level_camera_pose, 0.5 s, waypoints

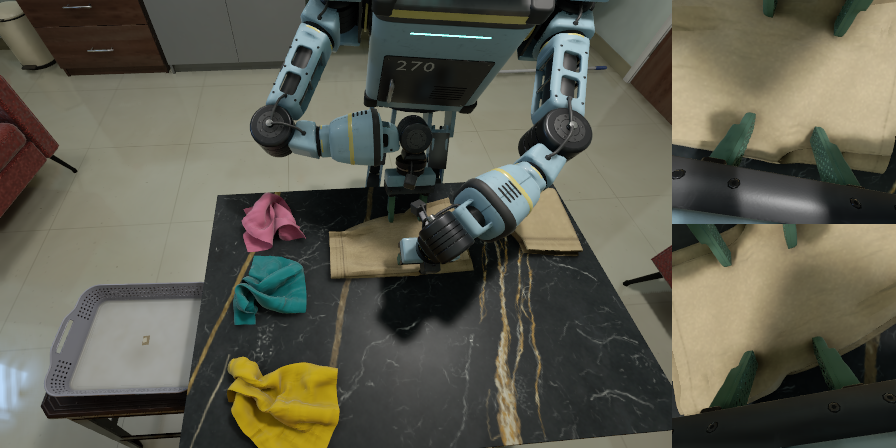R 182 701 529, 3 92 -39, -100 1 -5, 63. L 193 702 406, -2 94 34, 100 0 6, 63. Base. Camera 1471, 1 81 58, 100 -1 0
R545675382503592461400501495063 L548676351498594534600500506063 B500500500

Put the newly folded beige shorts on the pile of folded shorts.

R545676382503592461400501495055 L548677352499594534600499506056
